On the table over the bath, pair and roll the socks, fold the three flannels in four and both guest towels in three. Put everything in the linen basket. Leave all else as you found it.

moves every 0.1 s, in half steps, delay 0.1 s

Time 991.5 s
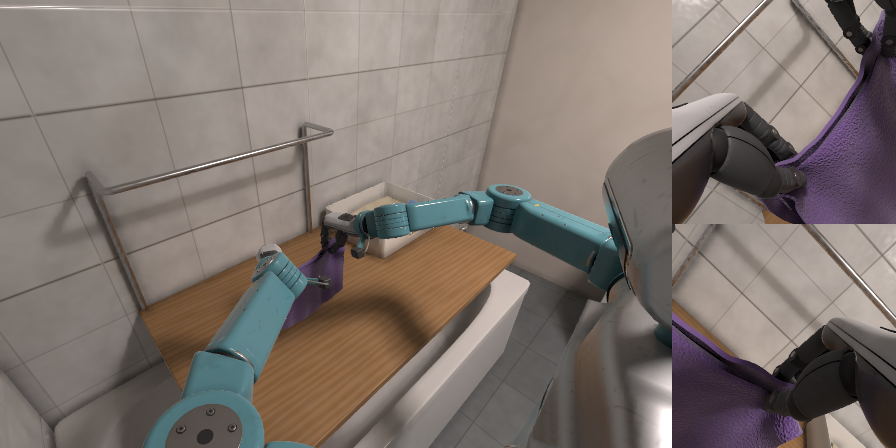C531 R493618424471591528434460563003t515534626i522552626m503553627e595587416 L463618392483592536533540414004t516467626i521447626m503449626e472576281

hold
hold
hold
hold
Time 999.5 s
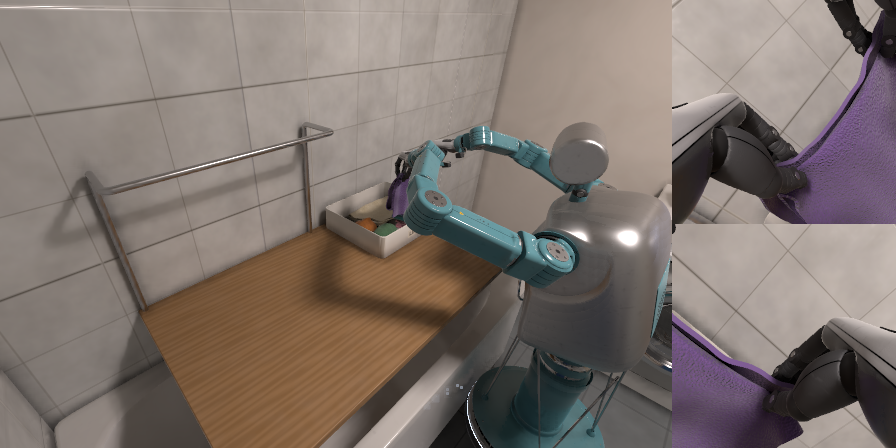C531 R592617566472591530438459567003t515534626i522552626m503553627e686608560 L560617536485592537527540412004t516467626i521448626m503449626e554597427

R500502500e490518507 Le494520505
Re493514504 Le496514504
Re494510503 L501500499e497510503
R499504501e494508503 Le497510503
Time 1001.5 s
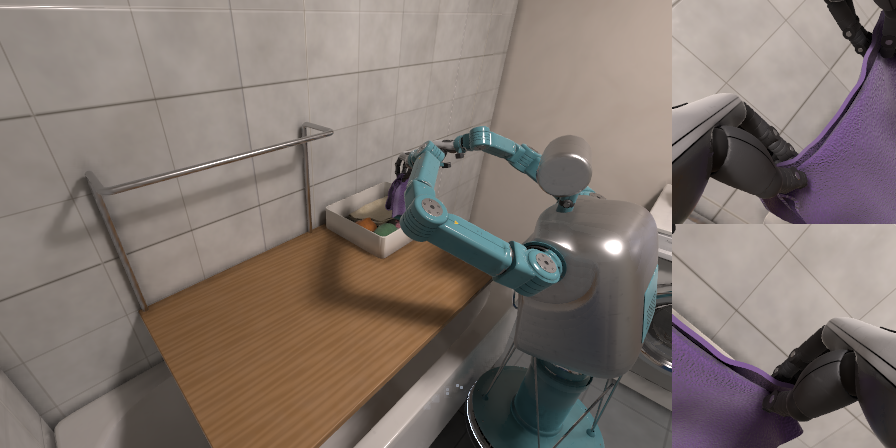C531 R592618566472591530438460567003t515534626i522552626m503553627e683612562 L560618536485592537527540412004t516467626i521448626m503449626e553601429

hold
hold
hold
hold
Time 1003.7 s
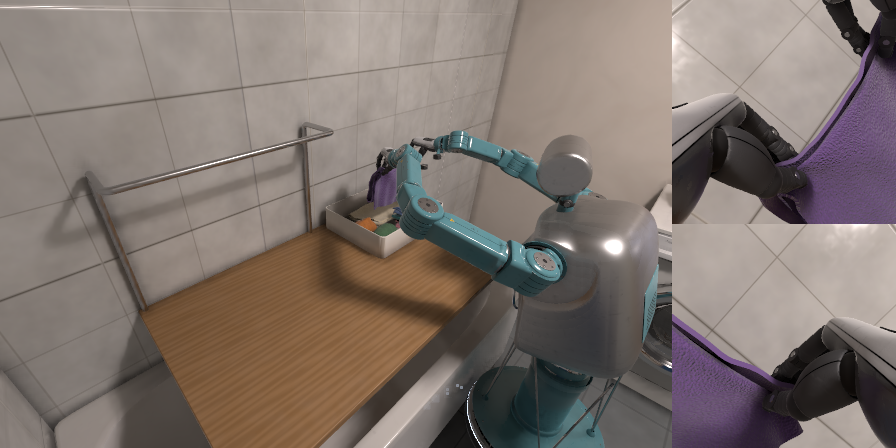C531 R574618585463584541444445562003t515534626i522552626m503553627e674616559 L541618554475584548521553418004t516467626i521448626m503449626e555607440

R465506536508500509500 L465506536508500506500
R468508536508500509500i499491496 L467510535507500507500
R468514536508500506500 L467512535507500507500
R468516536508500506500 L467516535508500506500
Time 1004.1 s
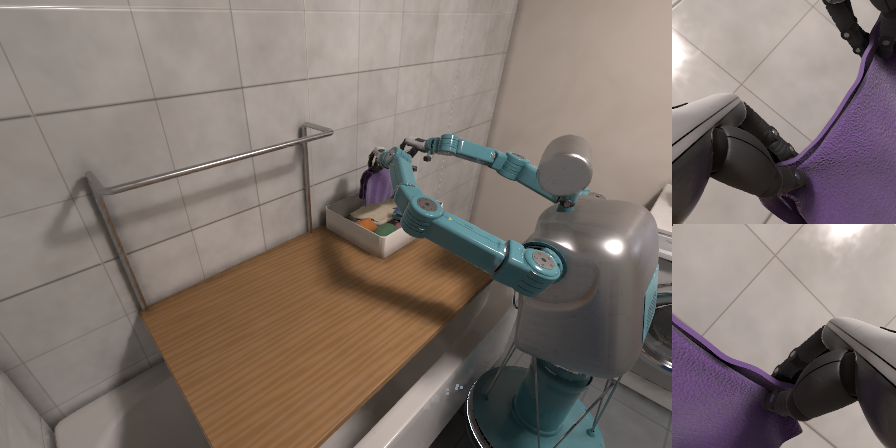C531 R566620593459579545447439559003t515535626i522552626m503553627e669618556 L534620562472581552518558420004t516467626i521448626m503449626e557610447

R470518535507500507500 L468518536509500508500
R470522535507500507500 L470522535509500508500
R471528534508500506500 L471526534507500507500
R473530530508500506500 L474530531505500506500
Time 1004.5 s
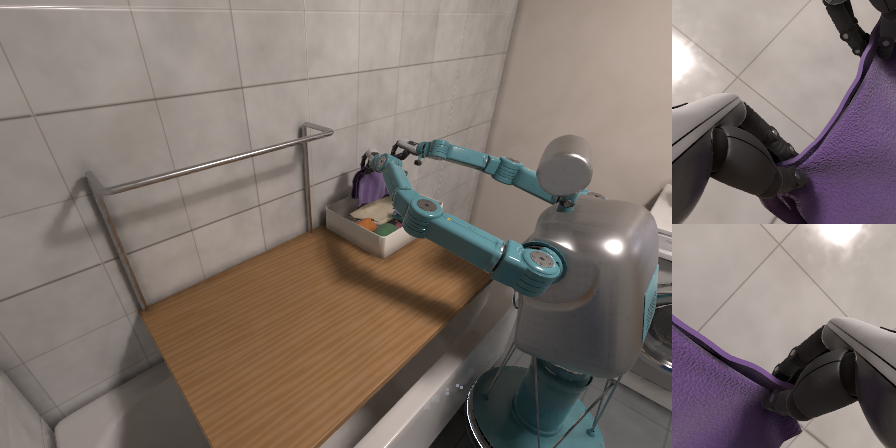C531 R560624601456575549449434556003t515535625i522553626m503553627e664622553 L527624570468576557515563424004t516467626i521448626m503448626e560616455

R479536527505500506500 L477536528507500505500
R482542522505500506500 L480542523507500505500
R485544522 L483544520504498504500
R488546519503500503500 L485544519503498503500
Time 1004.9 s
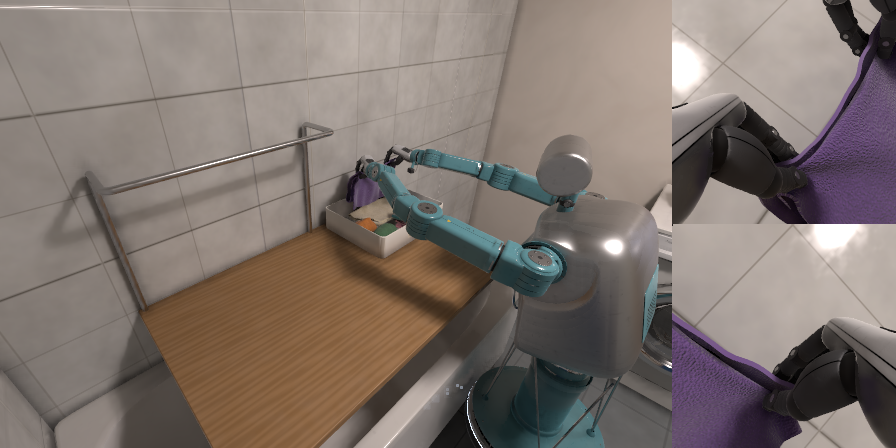C531 R555633606453572552452430553003t515535625i522553626m503554627e660627550 L523633575466573559513566426004t516467626i521448626m503448626e564622461

R491542516 L491542516
R492538512501500501500 L494538514501500501500
R497528508 L495528510
R498520504 L497520505
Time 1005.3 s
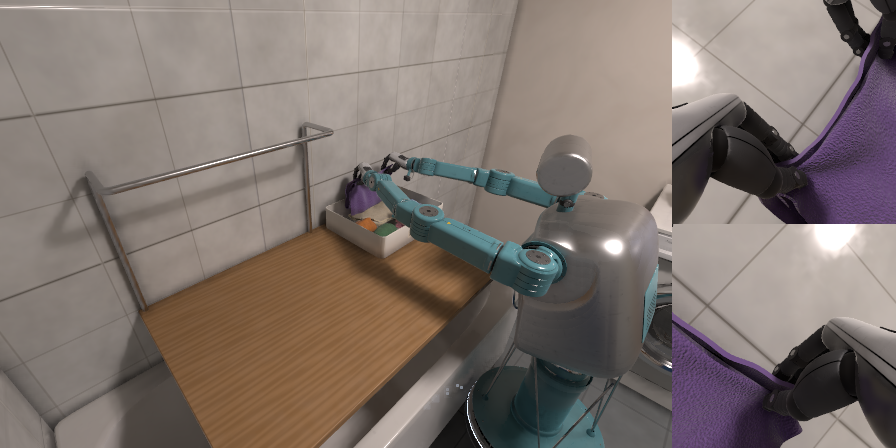C531 R554641609453571552452430553003t515535625i522553626m503554627e657631549 L521641578465572560513567427004t516467626i521448626m503448626e567627465

L500510503
hold
R500500500
hold
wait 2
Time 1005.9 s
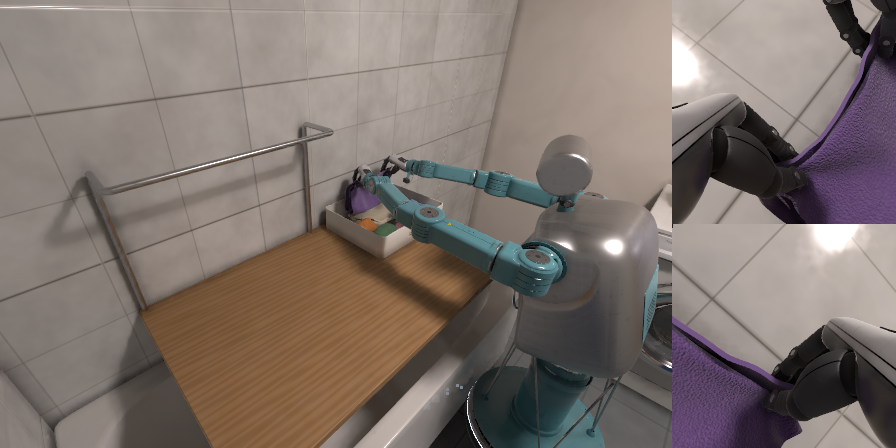C531 R554642609453571552452429553003t515535625i522553626m503554627e657632548 L521642579465572560513567427004t516467626i521448626m503448626e568628466

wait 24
R506504497499500499500 L503504497499500499500
R510510493496500496500e515496514 L507510493496500496500e487488485
R515516489493500493500 L513514488493500493500
R518518487491500492500 L516518485491500492500
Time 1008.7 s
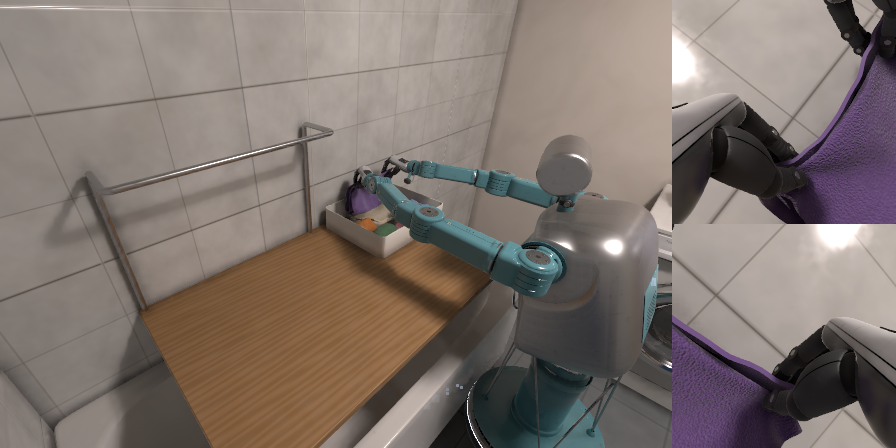C531 R555644608455574551450432554003t515535625i522553626m503554627e660632551 L523644577467575558515565425004t516467626i521448626m503448626e566626464

R518522484489500491500 L519522483489500491500
R518524484487500488500 L519524483487500488500
R518524484487500488500i498491497 L518524481487502488500
R518522484487500488500 L518522481487502488500
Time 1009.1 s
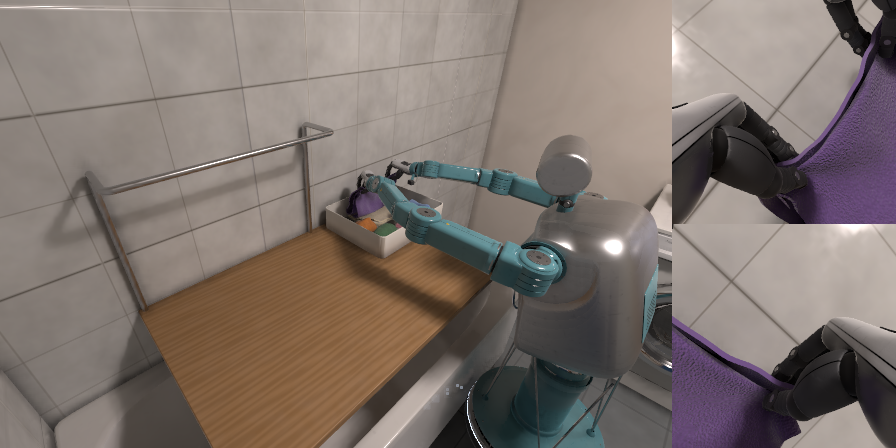C531 R559649604461581543446441560003t515535625i522553626m503553627e663632554 L527649573473582551519556420004t516467626i521448626m503449626e562625460

R517524483485500486500 L519524483485500486500
R518524484484500485500 L517524483484500485500
R518524484484500485500 L517524483484500485500
R517524483484500485500 L517524483484500485500
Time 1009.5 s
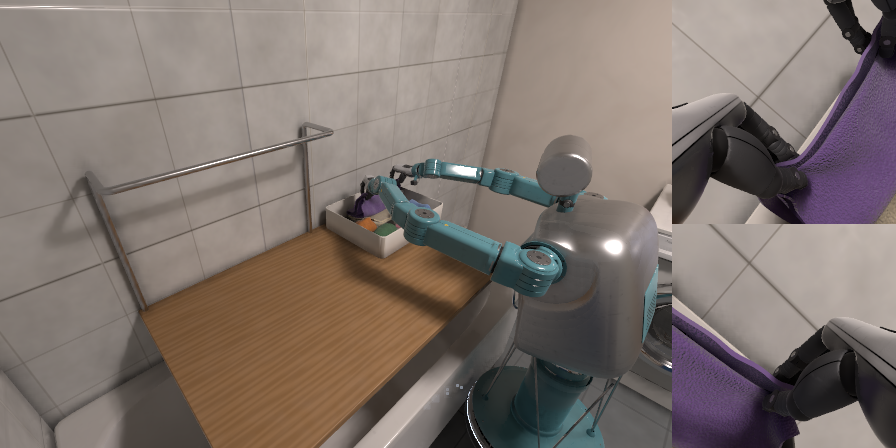C531 R563655600469589534440454566003t515534626i521552626m503553627e665632555 L531655569482589541524545414004t516468626i521449626m503449626e561625458

R515524481484500485500 L517524483484500485500
R515524484484500485500 L515526484484500485500
R514526485484500485500 L514528485484500485500
R514528485483500483500 L514528485481500485500
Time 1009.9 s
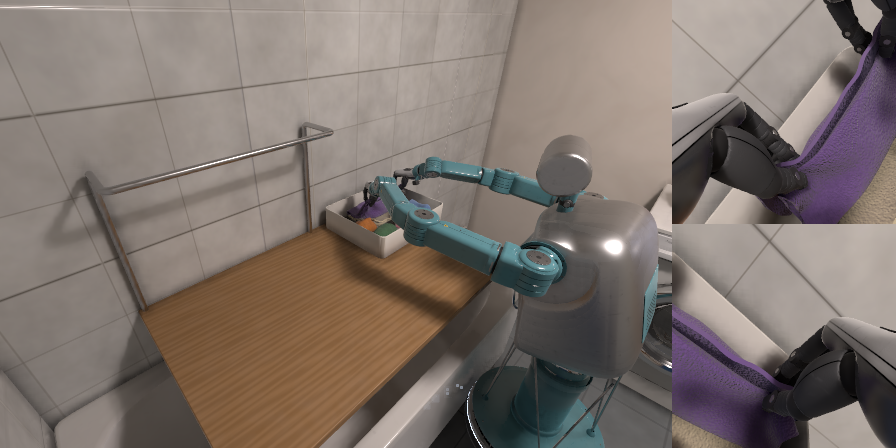C531 R567660596479595523436469571003t515534626i521551626m503552626e664632554 L534661565492595530529531409004t516468626i521449626m503449626e561626459

R514528485481500482500 L514528485481500485500m501505498
R512528487483500483500 L512528487483500483500
R509526489484500485500 L508528488484500485500
R509524492485500486500 L508524491485500486500
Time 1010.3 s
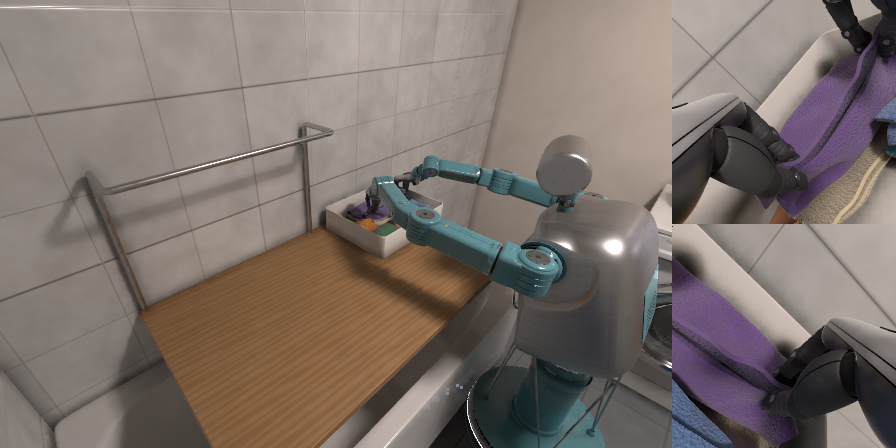C531 R570667592491599510433486573003t515533626i521551626m503552626e661632552 L537667562504598518531516406004t516469626i521450625m504450626e564627462

R507518493488500489500 L507518493488500489500
R506512495492500494500 L506512495492500494500
L503506497
L500502497499500499500
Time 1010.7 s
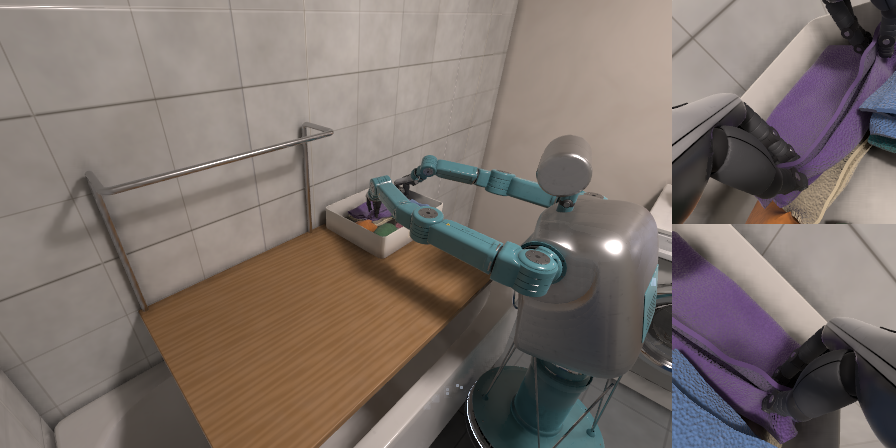C531 R571670591496600504433495574003t515533626i521551626m503551626e659632550 L539670561509599512532508406004t515469626i521450625m504450626e567628465

R500500500
hold
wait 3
L497500500
hold
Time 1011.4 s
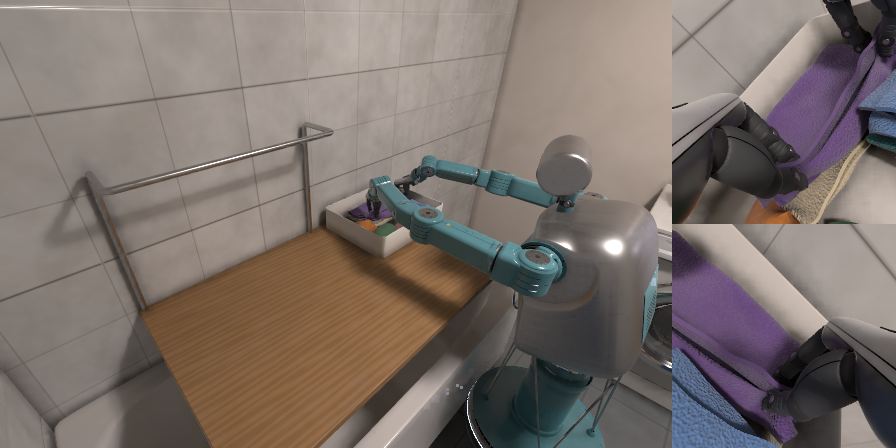C531 R571670591496600504433494574003t515533626i521551626m503551626e659632550 L539670560509599512532508406004t515469626i521450625m504450626e567628465

hold
hold
R503508497 L503508495
R507516493e511502512 L506516492
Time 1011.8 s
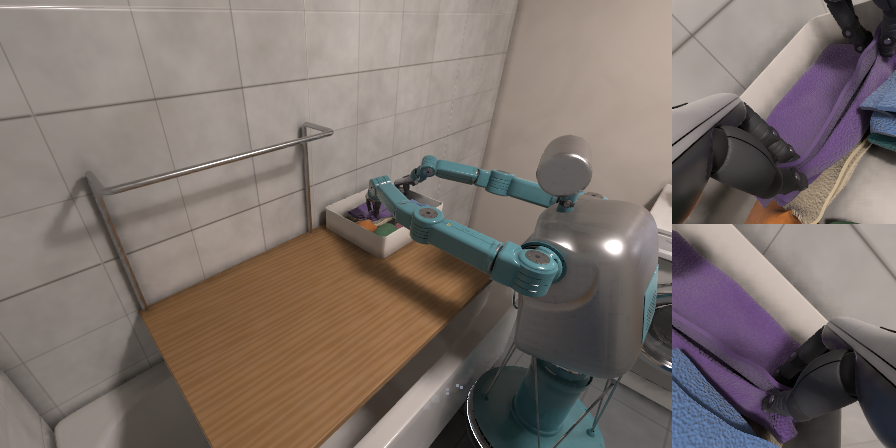C531 R571670591496600504433494574003t515533626i521551626m503551626e660632551 L539670560509599512532508406004t515469626i521450625m504450626e566628464

R506514495 L503514495
hold
R500502500499500499500
R500500500
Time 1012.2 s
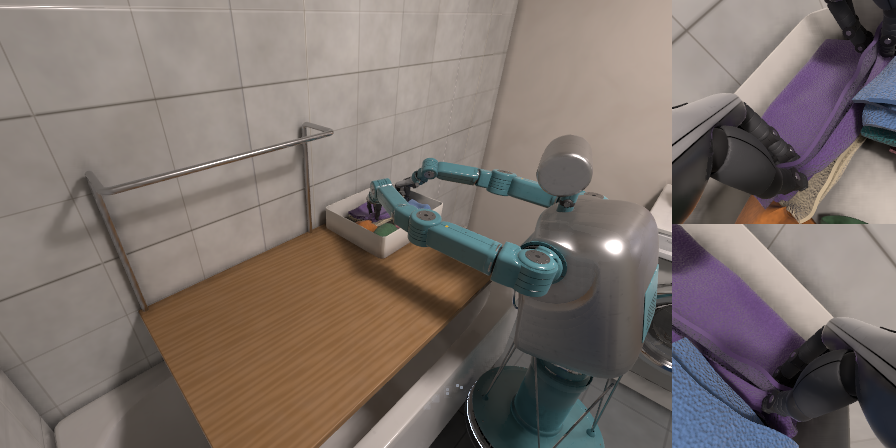C531 R572672590496600504433495574003t515533626i521551626m503551626e661632552 L539672560509599512532508406004t515469626i521450625m504450626e565629463

hold
hold
hold
Rt501515495i500495498m501496498 Lt501483495i499506497m500502498
R499500501t501504498i500505500m501506500 Lt500494497i500495500m500492500
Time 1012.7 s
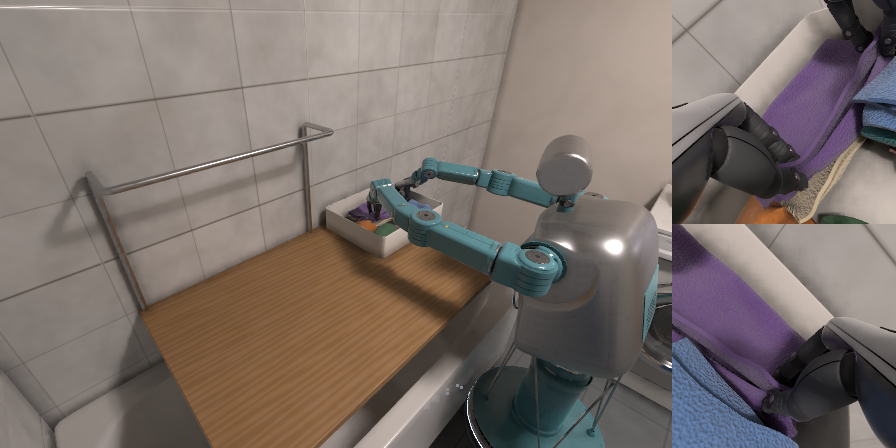C531 R572672590497600503433495574003t515533626i521551626m503551626e661632552 L539672559509599512532508406004t515469626i521450625m504450625e565629463

Rt500493498i500516500m500517500 Lt500506498i500483501m500482500
R499498501t500488499i500520501 L499500501499500499500t500511499i500480501m501480500
R499498501499500499500t500487499i500517499m500515499 L499498501t500512500i500482499m501483500
R499498501t500493500i500508499m500508499 Lt500506500i500492499
